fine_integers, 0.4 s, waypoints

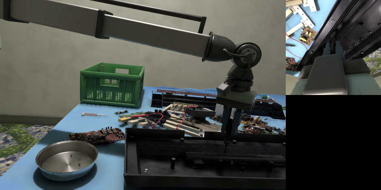R 1061 -293 105, 0 1 -100, 75 -66 0, 18. Camera 746 -846 342, 9 96 -26, 99 -7 8
106138,-29305,10482,-28551,-12942,-76,1788

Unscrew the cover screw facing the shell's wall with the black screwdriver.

106340,-29305,9792,-19921,-24272,-1,968
